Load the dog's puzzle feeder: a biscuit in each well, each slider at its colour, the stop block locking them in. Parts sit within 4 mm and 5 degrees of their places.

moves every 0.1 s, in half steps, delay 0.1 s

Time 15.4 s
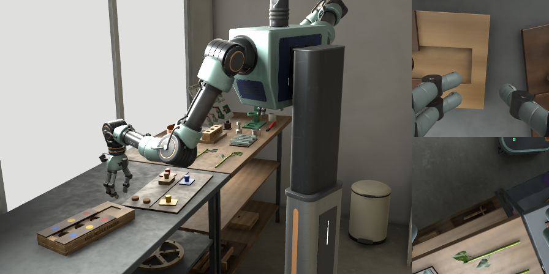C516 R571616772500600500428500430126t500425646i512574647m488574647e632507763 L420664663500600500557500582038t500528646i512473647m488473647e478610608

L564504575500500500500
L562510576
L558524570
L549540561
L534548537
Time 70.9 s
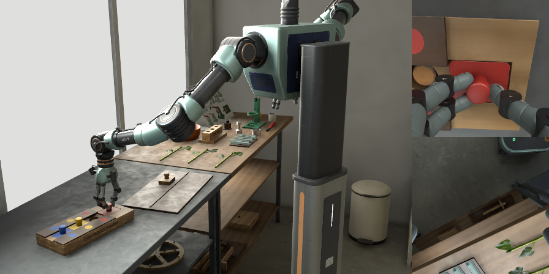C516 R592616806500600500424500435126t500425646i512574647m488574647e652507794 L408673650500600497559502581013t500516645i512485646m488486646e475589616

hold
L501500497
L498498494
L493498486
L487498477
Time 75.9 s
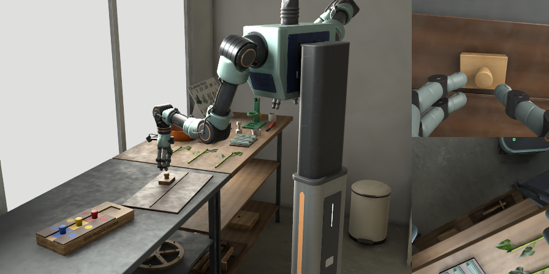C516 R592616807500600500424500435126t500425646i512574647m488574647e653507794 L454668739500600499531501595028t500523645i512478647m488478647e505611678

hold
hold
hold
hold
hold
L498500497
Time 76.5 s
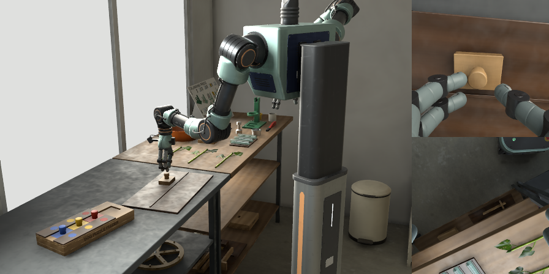C516 R592616806500600500424500435126t500425646i512574647m488574647e653507794 L454669739500600500531500595028t500523645i512478647m488478647e505611678

hold
L498498497
hold
hold
L501514497
L501530497t500496500i500505500m500504500
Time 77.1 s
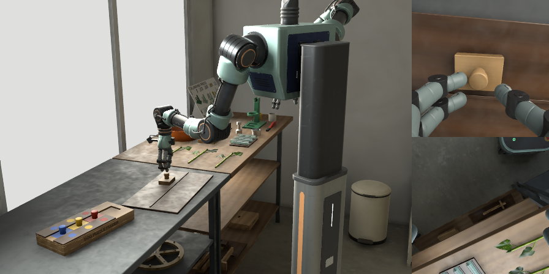C516 R592616806500600500424500435126t500425646i512574647m488574647e653507794 L453669739500600500531500595028t500523645i512478647m488478647e505611678

L501534497t500495500m500505500
L499528498t500495500i500506500m500505500
L499516498t500495500i500506500m500505500
Lt500495500i500506500m500505500
Lt500498499i500502499m500502499
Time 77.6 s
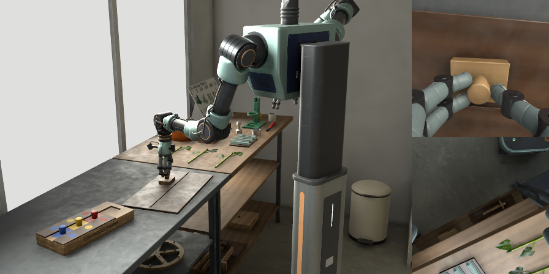C516 R592616806500600500424500435126t500425646i512574647m488574647e653507794 L453676739500600500531500595017t500518646i512484647m488483647e505611678

Lt500492496i500506497m500507497
L501500497t500486493i500511495m500511495
Lt500484493i500512495m500512495
L501494497
L499472496m500512496
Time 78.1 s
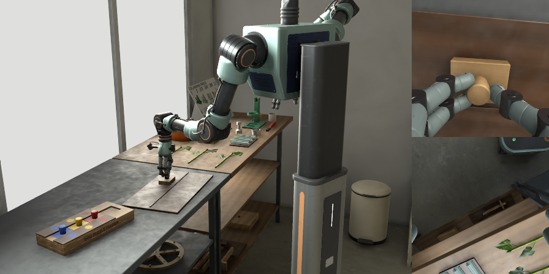C516 R592616806500600500424500435126t500425646i512574647m488574647e653507794 L453676739500600500531500595013t500516645i512486646m488485646e505611678

L497446492502502499500
L488426474502504499500
L478422452501506497500
L464438428499508496500
L456462414499510496500
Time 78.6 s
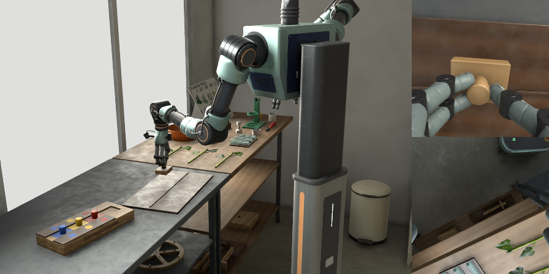C516 R592616807500600500424500435126t500425646i512574647m488574647e653507794 L449659730501600500535499594013t500516645i512486646m488485646e500612670

L452480405499510496500
L451492403499508496500
L450498401499508496500
L451498403499508496500
L452498402499508496500
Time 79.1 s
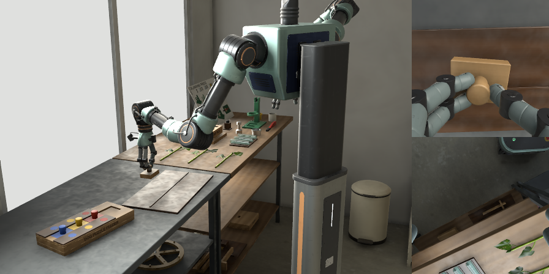C516 R592616806500600500424500435126t500425646i512574647m488574647e653507794 L435657704505600500542498591013t500516645i512486646m488485646e486608646

L452498402499508496500
L452498405499508496500
L451500403499508496500
L451500400499510496500
L452498402502510496500
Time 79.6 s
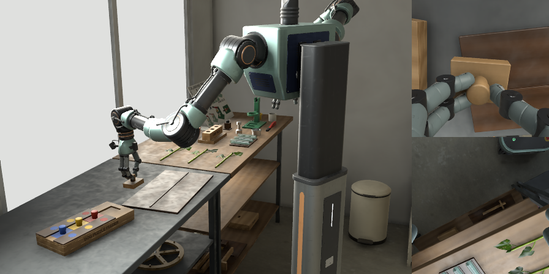C516 R592616806500600500424500435126t500425646i512574647m488574647e653507794 L422657679509600499549496587013t500516645i512486646m488485646e476596626

L452498402502508496500
L451502403501508497500
L452512405501508497500
L458522415501508497500
L470532440499506498500
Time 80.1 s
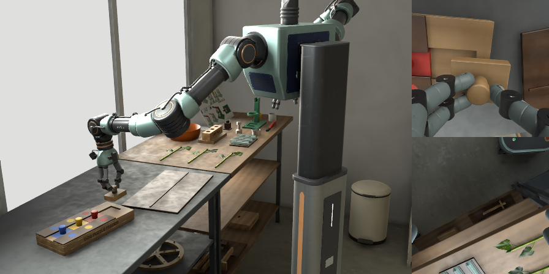C516 R592616806500600500424500435126t500425646i512574647m488574647e653507794 L410660654513599500555493583013t500516645i512486646m488485646e471585617

L482536466
L495524489
hold
L504498499500500500500
hold
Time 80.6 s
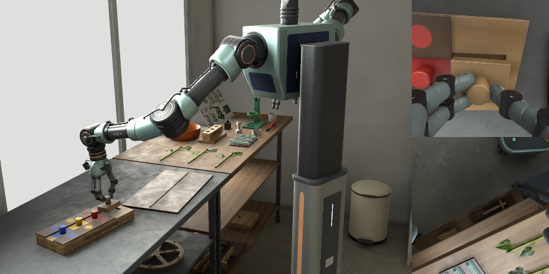C516 R592616806500600500424500435126t500425646i512574647m488574647e653507794 L407665650513599499556493582013t500516645i512486646m488485646e470587620

L502498499
L500502500499500498500
L501506502498498497500
L502508503
L501508502
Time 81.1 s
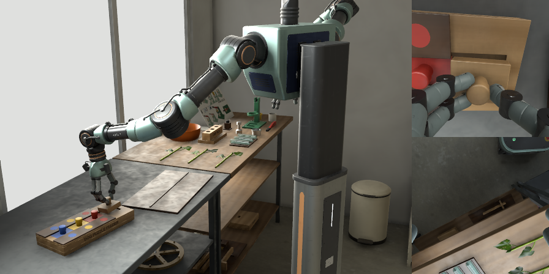C516 R592616806500600500424500435126t500425646i512574647m488574647e653507794 L407667650515599498556493583013t500516645i512486646m488485646e470588623

L500504500
L496500498
L498500497499500506500
L502502496499500510500
L508504497500500514500
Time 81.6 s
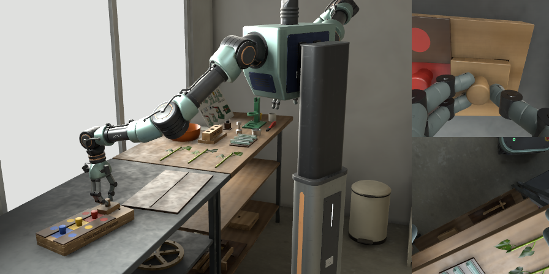C516 R592616806500600500424500435126t500425646i512574647m488574647e653507794 L407668650512599497556495583013t500516645i512486646m488485646e471588622

L509504499501500516500
L511506498500500514500
L509504499500500512500
L507502500500500507500
L504502499
